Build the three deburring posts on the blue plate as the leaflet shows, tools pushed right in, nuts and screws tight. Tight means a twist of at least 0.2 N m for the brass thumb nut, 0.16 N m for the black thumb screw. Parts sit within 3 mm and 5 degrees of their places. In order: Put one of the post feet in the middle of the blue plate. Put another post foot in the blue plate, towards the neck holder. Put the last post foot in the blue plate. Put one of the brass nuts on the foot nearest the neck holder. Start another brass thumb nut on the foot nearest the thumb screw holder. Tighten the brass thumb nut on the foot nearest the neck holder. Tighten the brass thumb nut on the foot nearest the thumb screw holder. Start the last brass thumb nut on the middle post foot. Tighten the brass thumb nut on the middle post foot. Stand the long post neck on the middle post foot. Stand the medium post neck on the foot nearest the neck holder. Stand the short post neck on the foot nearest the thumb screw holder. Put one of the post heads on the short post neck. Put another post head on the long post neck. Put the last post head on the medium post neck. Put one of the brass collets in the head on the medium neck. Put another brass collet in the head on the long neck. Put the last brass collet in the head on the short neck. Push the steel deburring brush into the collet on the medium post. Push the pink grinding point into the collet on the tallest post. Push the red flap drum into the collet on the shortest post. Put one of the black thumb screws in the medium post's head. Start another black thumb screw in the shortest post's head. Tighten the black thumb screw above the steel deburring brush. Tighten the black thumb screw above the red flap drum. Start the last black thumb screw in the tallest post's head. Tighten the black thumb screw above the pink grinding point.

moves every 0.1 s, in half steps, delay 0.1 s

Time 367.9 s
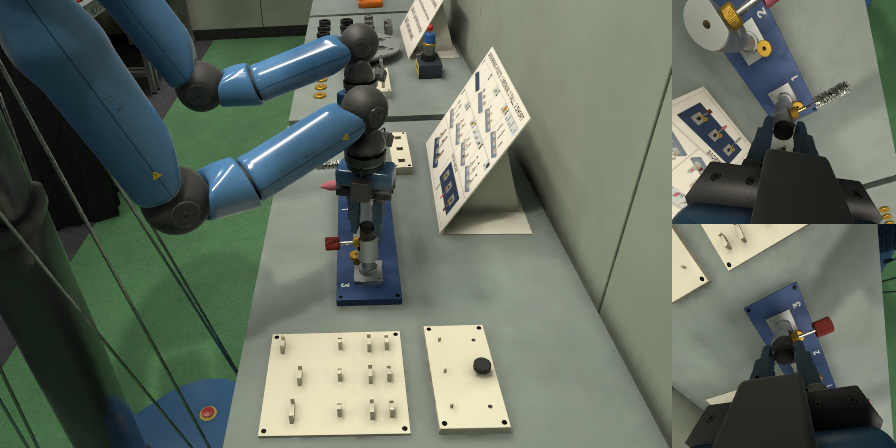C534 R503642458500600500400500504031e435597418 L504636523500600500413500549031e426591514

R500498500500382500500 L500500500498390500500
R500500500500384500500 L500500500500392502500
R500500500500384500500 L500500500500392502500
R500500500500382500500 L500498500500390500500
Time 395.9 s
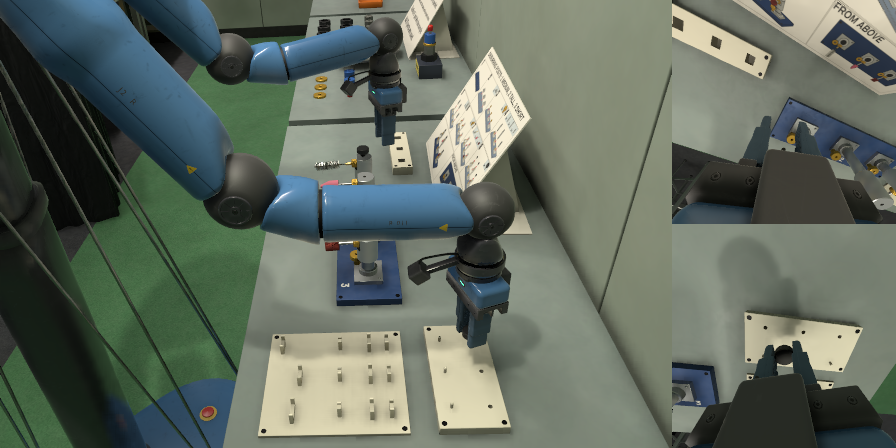C534 R539655410501600500546500411025e458588408 L518639543500600500524500403036e440582524

R465468581500410500500
R465470579500410500500
R463470579500410502500 L500498500
R463468579500410502500
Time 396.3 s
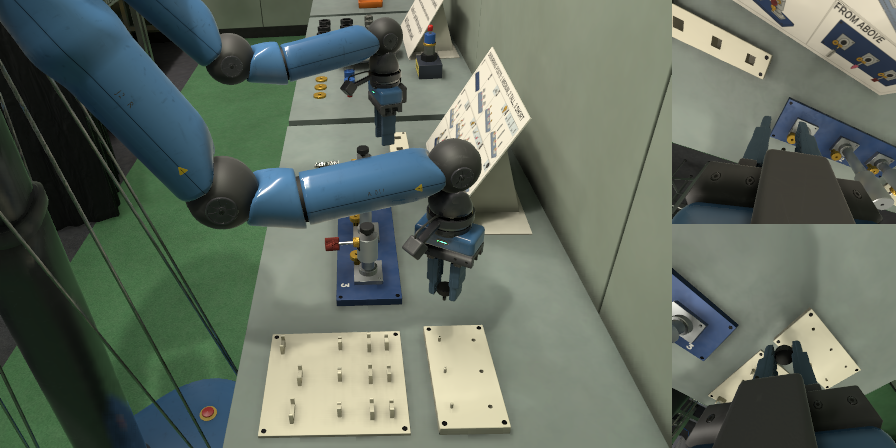C534 R531648428500600499592499461025e452591414 L518639543500600500524500403036e440582524

R465468579502408500500
R465470579502410500500
R465468579500410502500
R463468579500410502500
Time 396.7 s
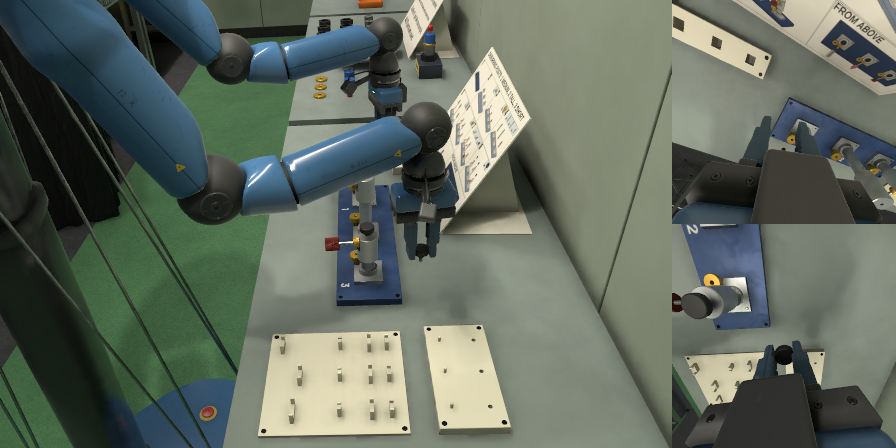C534 R523641445500600500596500529025e448592419 L518639543500600500524500403036e440582524

R465468579500410500500 L500500500
R465468579500410500500
R465468579500410500500
R465468579500410502500
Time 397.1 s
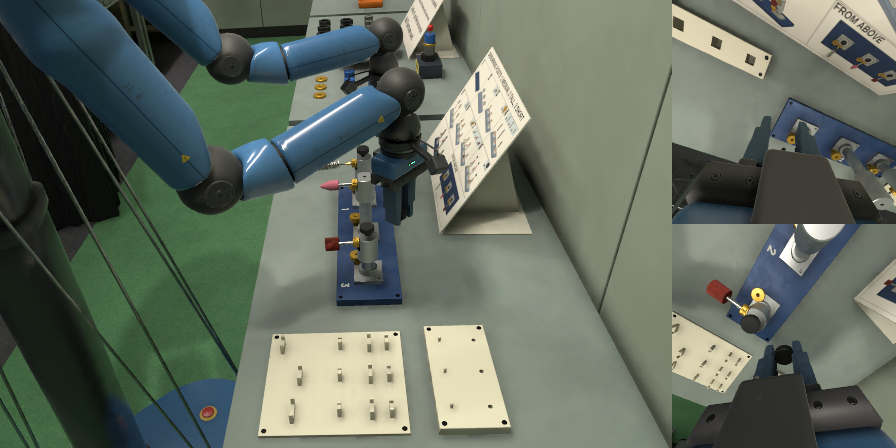C534 R516634463500600499555500583025e447591426 L518639543500600500524500403036e440582524

R465468579502410502500
R465468579502410500500
R465472575500414500500
R468478566500422500500
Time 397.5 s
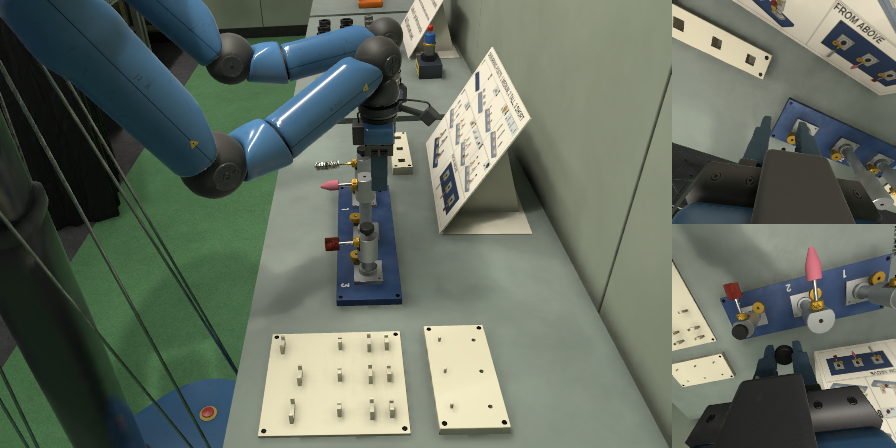C534 R508627480500600500489500599025e447589434 L518639543500600500524500403036e440582524

R476488551502440500500
R486502532500462502500
R494510517500480502500
R497510506
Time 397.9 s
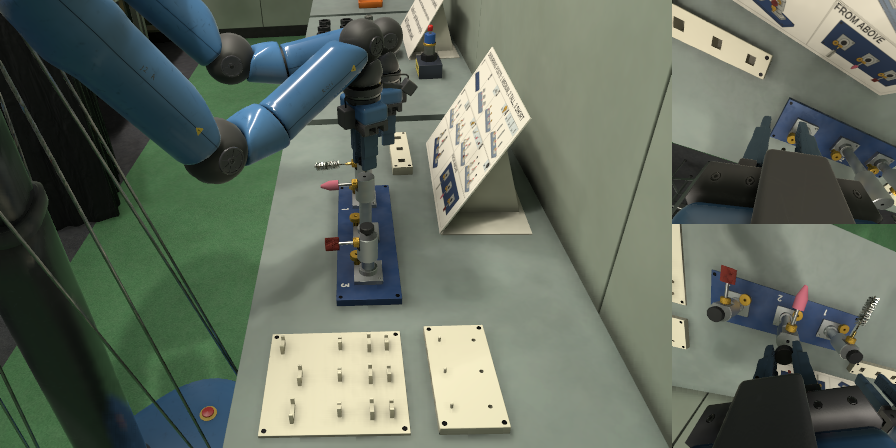C534 R504626491500600500451500587025e447587438 L518639543500600500524500403036e440582524

R498508500
hold
R500502498
hold
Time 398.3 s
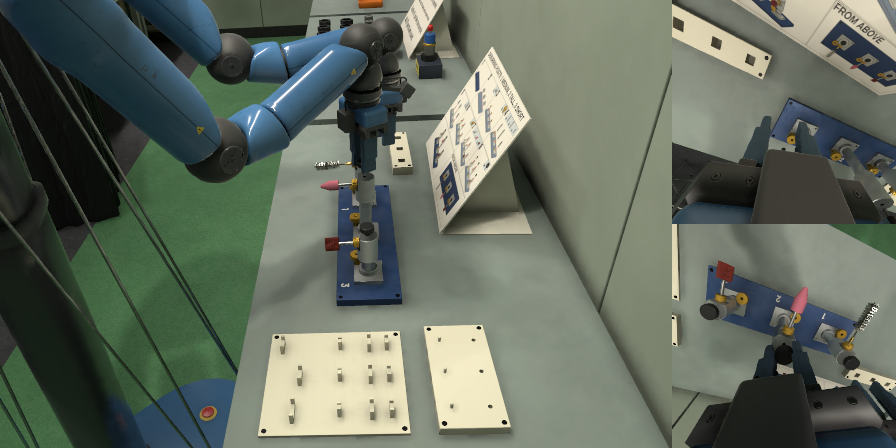C534 R504628490500600500451500587025e447587437 L518639543500600500524500403036e440582524

R500500500
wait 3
R500502500
R500504500
R498504500
